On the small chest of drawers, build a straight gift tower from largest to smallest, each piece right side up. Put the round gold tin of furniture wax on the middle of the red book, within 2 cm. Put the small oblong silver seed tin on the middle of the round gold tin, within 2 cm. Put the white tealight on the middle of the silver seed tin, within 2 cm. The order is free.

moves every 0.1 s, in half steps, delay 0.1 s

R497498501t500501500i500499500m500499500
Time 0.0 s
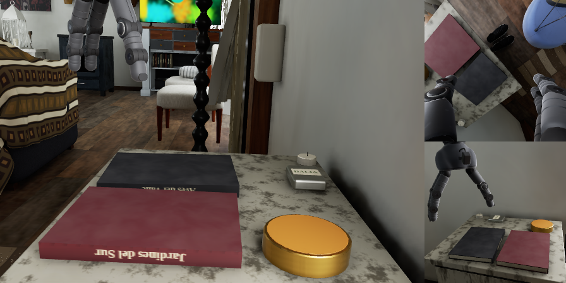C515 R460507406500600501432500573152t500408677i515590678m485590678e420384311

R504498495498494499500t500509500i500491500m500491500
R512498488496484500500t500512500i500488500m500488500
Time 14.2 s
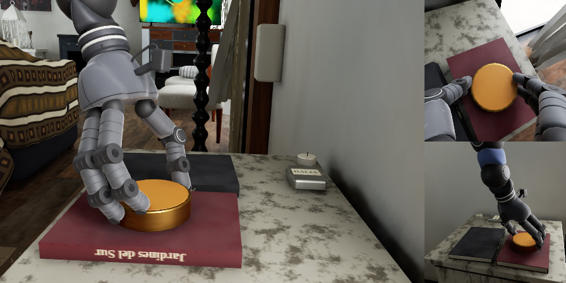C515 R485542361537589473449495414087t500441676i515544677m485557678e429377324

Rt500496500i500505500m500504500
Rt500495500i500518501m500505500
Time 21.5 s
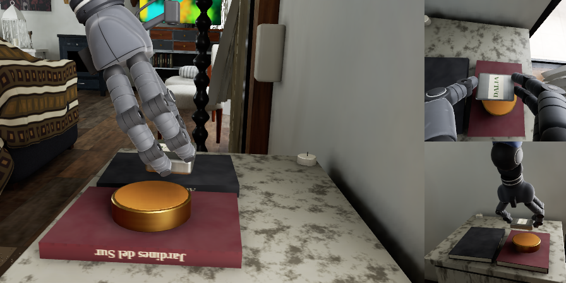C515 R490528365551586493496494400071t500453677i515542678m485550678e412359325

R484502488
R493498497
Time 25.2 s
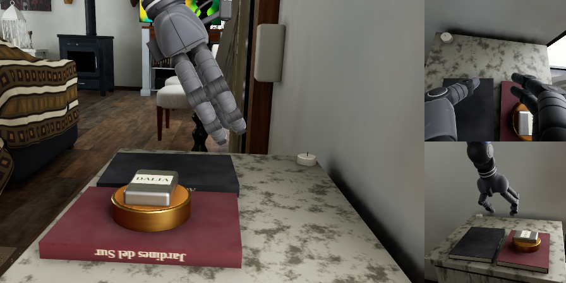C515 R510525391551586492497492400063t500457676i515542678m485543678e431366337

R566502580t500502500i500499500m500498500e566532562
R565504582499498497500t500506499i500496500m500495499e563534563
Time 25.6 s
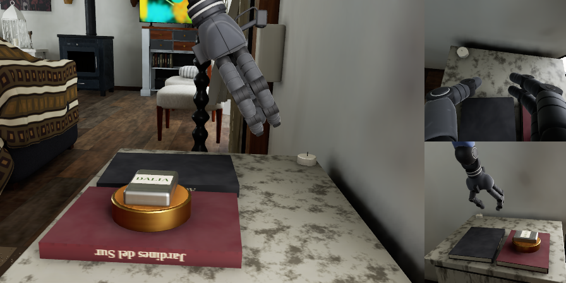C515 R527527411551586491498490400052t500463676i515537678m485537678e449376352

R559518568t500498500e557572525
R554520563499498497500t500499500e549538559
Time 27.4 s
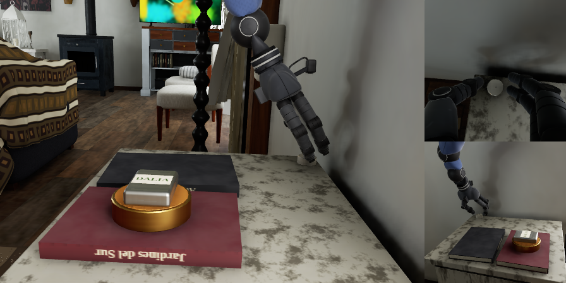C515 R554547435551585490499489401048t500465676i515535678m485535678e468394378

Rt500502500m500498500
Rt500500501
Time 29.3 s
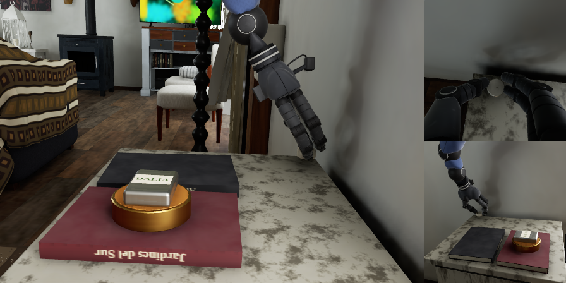C515 R552541432552585491499489401027t500475676i515521677m485528678e465391373

R461426461500504500500i500502500
R449438445500506500500t500505499
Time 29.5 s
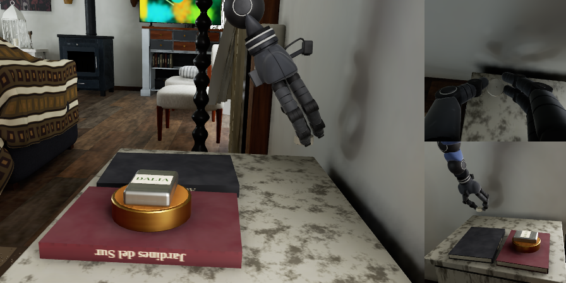C515 R549535430552585490498490401029t500474677i515523677m485528678e463389370

R439460433499508502500i500499499m500493498
R432474428497510501500t500506498i500498500m500492498
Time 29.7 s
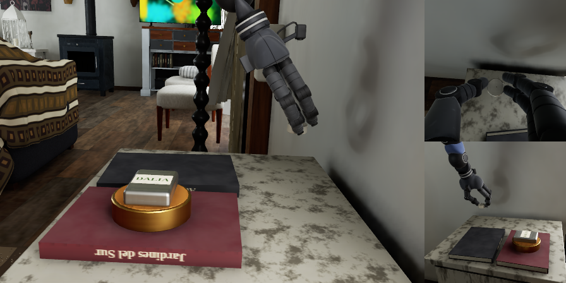C515 R543529423552585490496490401029t500475677i515523677m485528678e459386361

R431480427498510499500t500507498i500498500m500491498
R431480427498510499500e459490436
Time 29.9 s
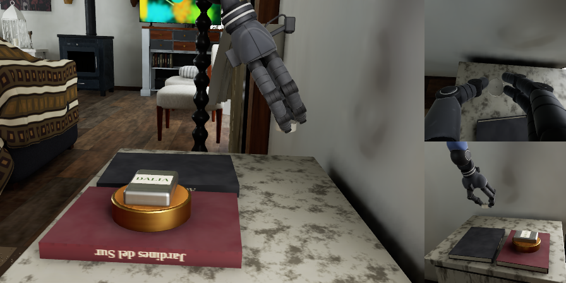C515 R534527413551585488492490401027t500475677i515522677m485528678e451384348

R431480427497508501500t500507498i500498500m500490498e458474453
R432478428497508501500e455468459
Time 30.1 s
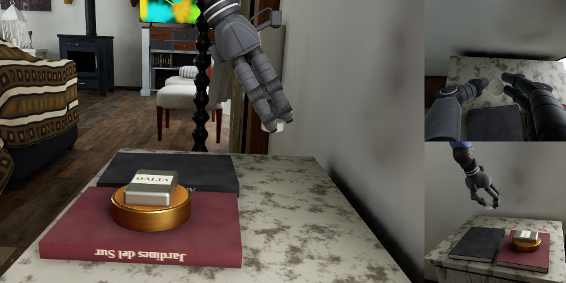C515 R526525406551585486490490401027t500475677i515521677m485528678e446381342

R431478427497510501500e450474452
R430482424499510502500e446478450
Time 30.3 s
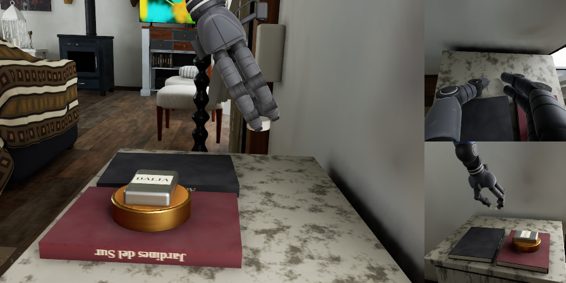C515 R521523400551585485488490401026t500475677i515520677m485528679e443379340

R430486424499510502500
R428488424497510501500
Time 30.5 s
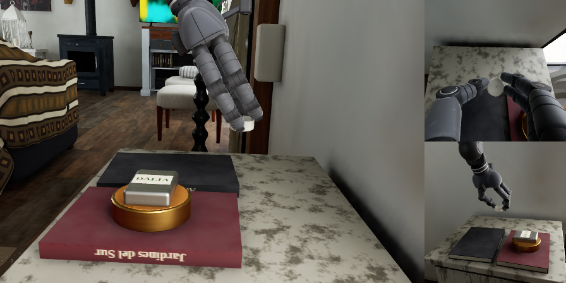C515 R513522391550585484484490402026t500475677i515520677m485528679e437376334

R429494426497508501500
R431500427497508501500
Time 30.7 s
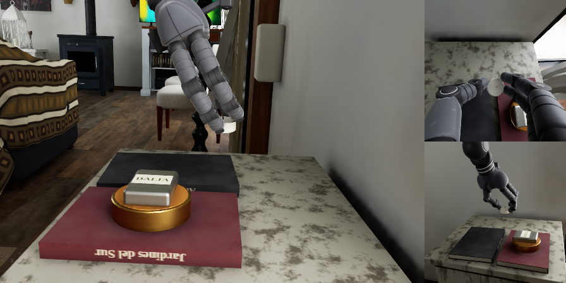C515 R504521381549585481481490402026t500475677i515520677m485528679e427371327

R435504431499508502500t500506498i500501500m500490497e456478477
R441506439499508502500t500503499i500502500m500492498e460480481
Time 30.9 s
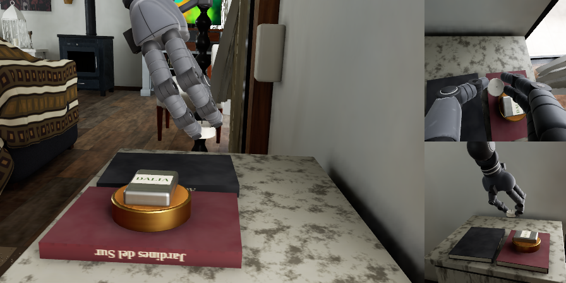C515 R497522374548585480478490403026t500475677i515520677m485528679e421368324

R451504450500508500500t500502500i500503501m500493498e469490485
R461504461500506500500
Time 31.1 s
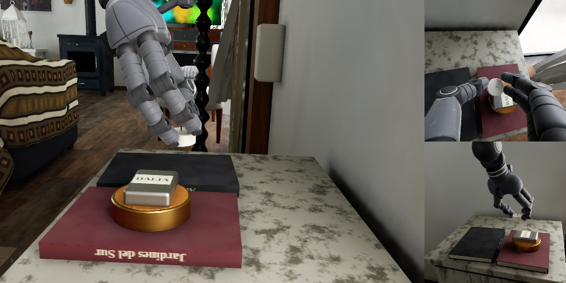C515 R493523369548585479476490403027t500475677i515521677m485528679e419367323

R470504470t500503499
R480502482i500501500
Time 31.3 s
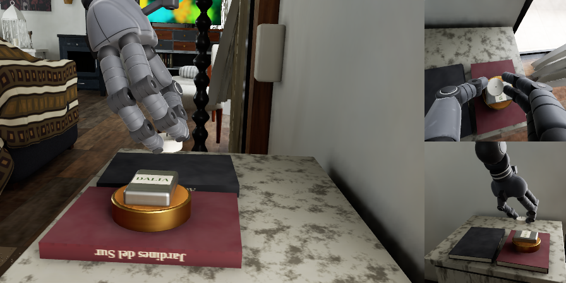C515 R489524365548585478474490404029t500474677i515522678m485528678e416366322

hold
hold
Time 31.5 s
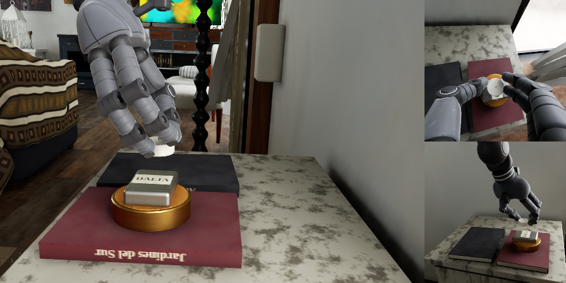C515 R487524363548585478474490404029t500474677i515523678m485528678e414365321

hold
hold
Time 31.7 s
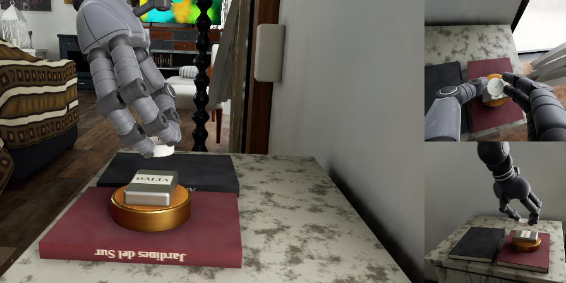C515 R487524363547585478474490404029t500474677i515523678m485528678e414365321

R494508495
R491520491
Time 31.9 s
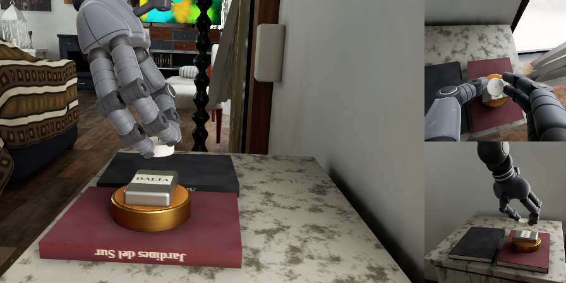C515 R487524363548585478474490404029t500474677i515523678m485528678e414365321

R491528491
R494530495
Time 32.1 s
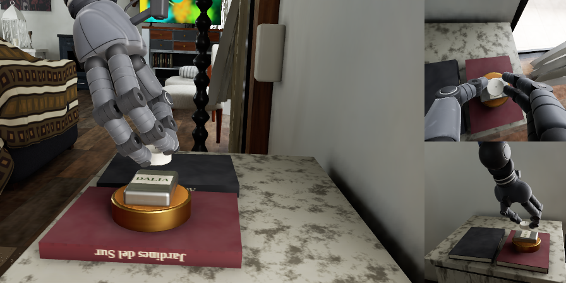C515 R486528362547585478474490404029t500474677i515523678m485528678e416368319

R496522500
R496510500
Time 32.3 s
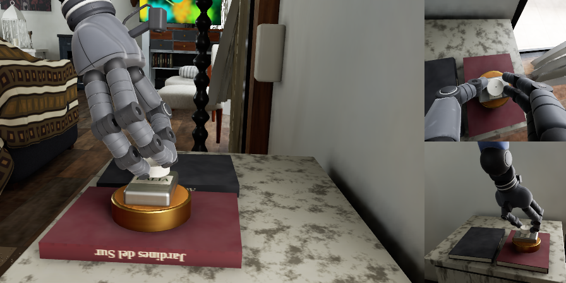C515 R486532362547585478474490404029t500474677i515523678m485528678e417370319

R497502501
R497498501
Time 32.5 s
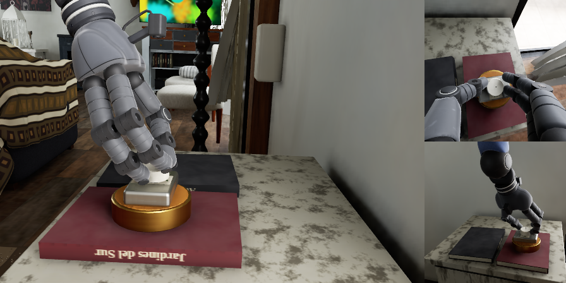C515 R486532362548585478474490404029t500474677i515523678m485528678e418371319

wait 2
Rt500503499m500496499
Rt500501500m500498500
Rt500499500i500501500m500501500
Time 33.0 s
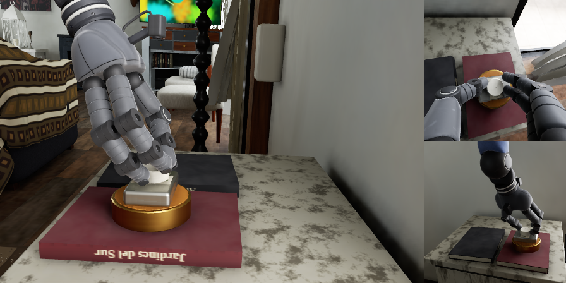C515 R486532362547585478474490404029t500474677i515523678m485528678e418371319

Rt500498500i500503500m500502500
Rt500496500i500504500m500503500
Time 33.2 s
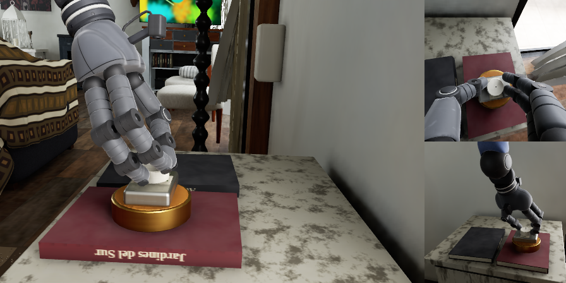C515 R486532362547585478474490404031t500473677i515524678m485529679e418371319

Rt500496500i500505500m500504500
Rt500494499i500506500
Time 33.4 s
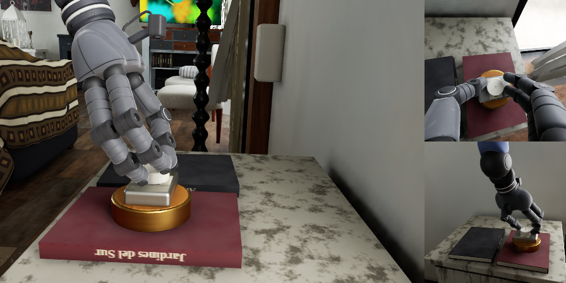C515 R486532362547585478474490404037t500470677i515527678m485531679e418371319

Rm500501499
hold
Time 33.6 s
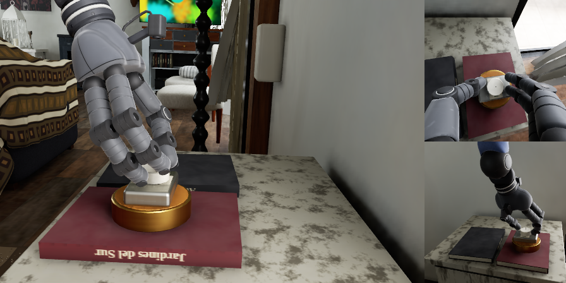C515 R486532362547585478474490404042t500467676i515530678m485532678e418371319

Ri500502500
R498494499t500496500i500506500m500505500
R497482501t500488500i500514500m500513500
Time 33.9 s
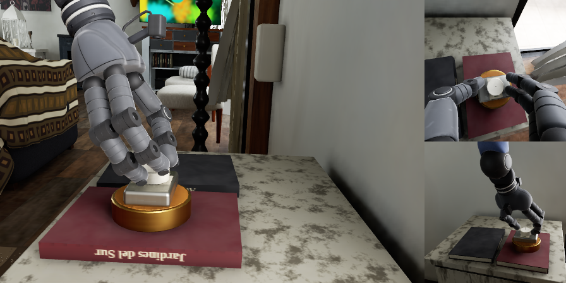C515 R486532362547585478474490404044t500466676i515532678m485532678e418371319

R497466501t500486500i500515500m500515500
R493444501500496500500
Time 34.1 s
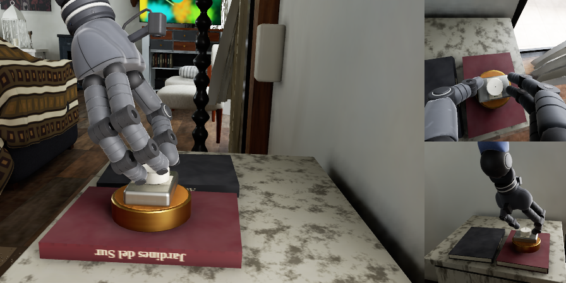C515 R486531362547585478474490404053t500461676i515537678m485537678e417370319

R485428504500494500500
R469418510500490500500
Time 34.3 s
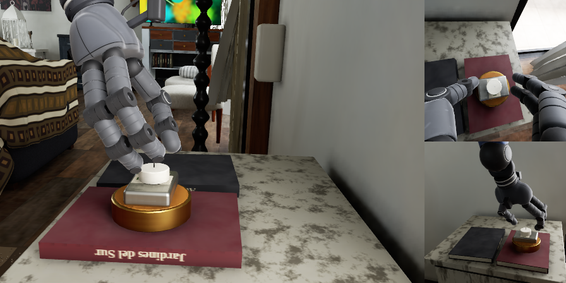C515 R486526362548585478475490404071t500453676i515546678m485546678e413366319

R456420514500484500500
R451430514500482500500
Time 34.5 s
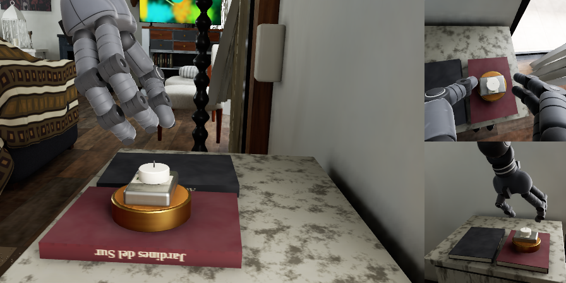C515 R483517363549585480479489403073t500451676i515547678m485547678e404359320

R456444512500484500500
R472464509500488500500
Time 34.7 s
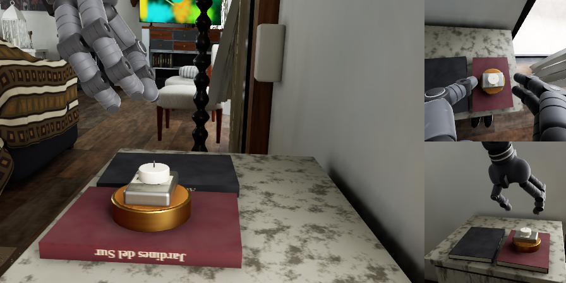C515 R477509364550585483485489402074t500451676i515547678m485547678e394353319

R484480506e468504478
R490488502501496503500e481500489
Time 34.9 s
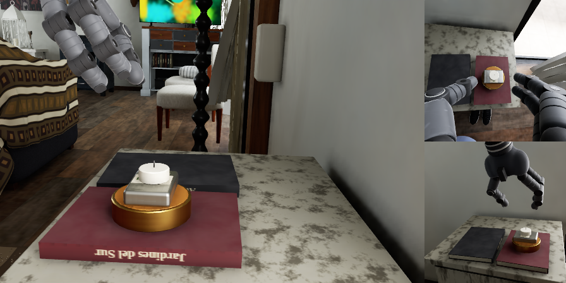C515 R474505365551585485490489401074t500451676i515547678m485547678e387351318

R489490499e490456544
R488486503500496500500e500416602
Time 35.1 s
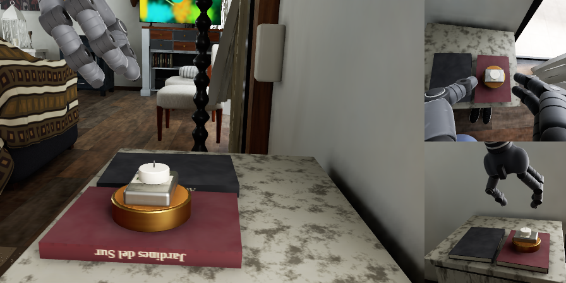C515 R473504366551585487492490401074t500451676i515547678m485547678e385347321

R489486508e506420609
Re504462557
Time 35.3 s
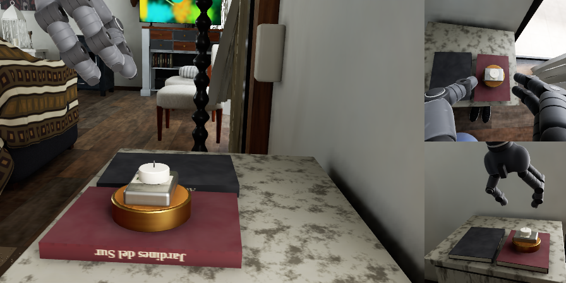C515 R472503366551585487493489401074t500451676i515547678m485547678e385341328

R500496500
hold
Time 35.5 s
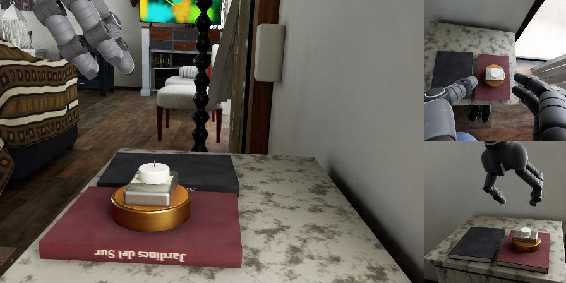C515 R471502367551585487493489401074t500451676i515547678m485547678e385335337

hold
hold
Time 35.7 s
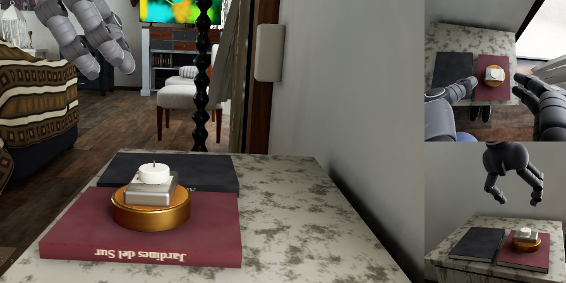C515 R472502366551585487493489401074t500451676i515547678m485547678e385335336

hold
hold
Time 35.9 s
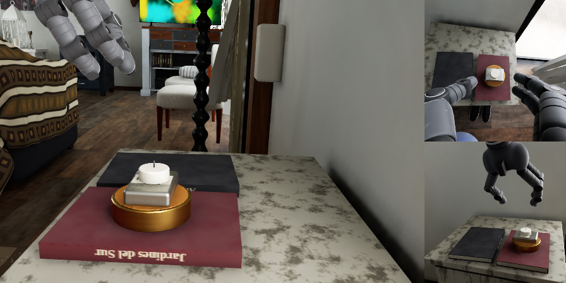C515 R472502366551585487493489401074t500451676i515547678m485547678e385335336

hold
hold
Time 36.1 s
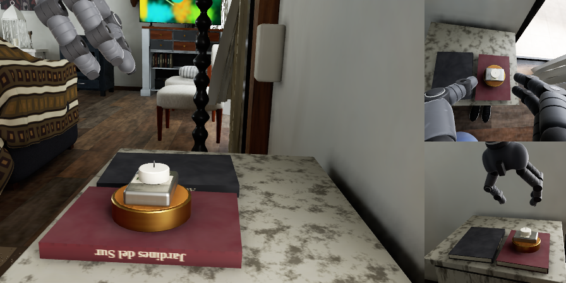C515 R472502366551585487493489401074t500451676i515547678m485547678e385335336

hold
hold
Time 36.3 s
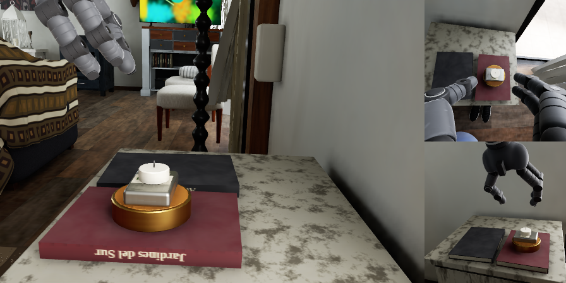C515 R472502366551585487493489401074t500451676i515547678m485547678e385335336

hold
hold
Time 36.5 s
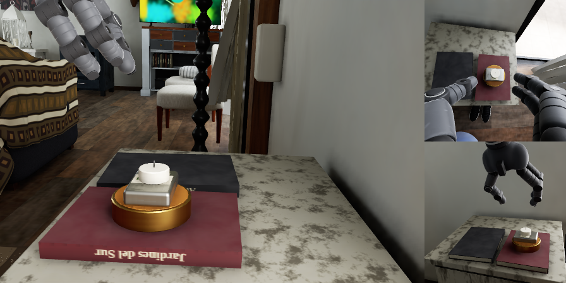C515 R472502366551585487493489401074t500451676i515547678m485547678e385335336

hold
hold
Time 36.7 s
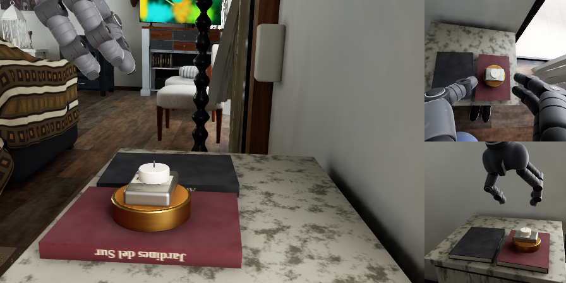C515 R472502366551585487493489401074t500451676i515547678m485547678e385335336

done
